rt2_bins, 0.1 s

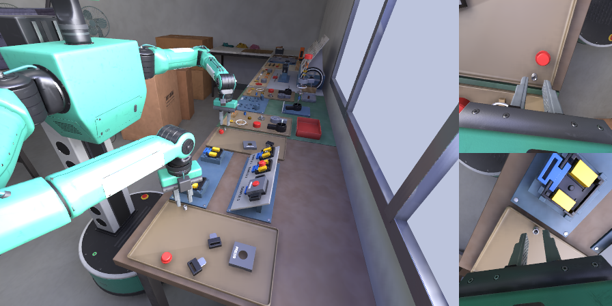R 474 -183 46, 0 0 -100, 70 71 0, 25. L 429 355 47, 0 -1 -100, -100 -1 0, 25. Base. Camera 720 -558 521, -23 79 -57, 96 29 3

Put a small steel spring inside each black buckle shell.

0 128 128 128 128 128 128 196 128 128 128 128 128 128 196 128 128 128
